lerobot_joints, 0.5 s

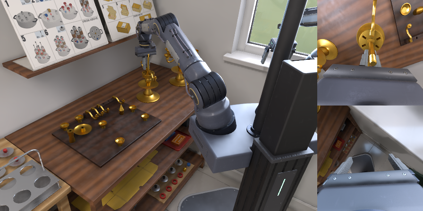R joints -9 -17 -5 130 -30 56 26, 307 -271 304, 25 -5 -97, -17 -99 0, 110. L joints 5 58 -7 46 -14 79 4, 624 314 181, -9 -2 -100, -16 99 0, 11. Torso joints 540. Base. Camera -704 604 799, 81 -23 -54, -25 -97 3
{"right_j1.pos": -9.4, "right_j2.pos": -16.9, "right_j3.pos": -5.3, "right_j4.pos": 130.5, "right_j5.pos": -30.2, "right_j6.pos": 55.8, "right_j7.pos": 26.3, "right_grip.pos": 100, "left_j1.pos": 5.4, "left_j2.pos": 57.7, "left_j3.pos": -7.2, "left_j4.pos": 45.9, "left_j5.pos": -13.9, "left_j6.pos": 79.0, "left_j7.pos": 3.6, "left_grip.pos": 10, "t1.pos": 539.7, "forward.pos": 0.0, "left.pos": 0.0, "turn_left.pos": 0.0}

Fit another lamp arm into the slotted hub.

{"right_j1.pos": -9.4, "right_j2.pos": -16.9, "right_j3.pos": -5.3, "right_j4.pos": 130.5, "right_j5.pos": -30.2, "right_j6.pos": 55.8, "right_j7.pos": 26.3, "right_grip.pos": 100, "left_j1.pos": 5.7, "left_j2.pos": 57.6, "left_j3.pos": -7.2, "left_j4.pos": 46.9, "left_j5.pos": -13.8, "left_j6.pos": 77.6, "left_j7.pos": 3.6, "left_grip.pos": 24, "t1.pos": 539.8, "forward.pos": 0.1, "left.pos": 0.0, "turn_left.pos": 0.0}
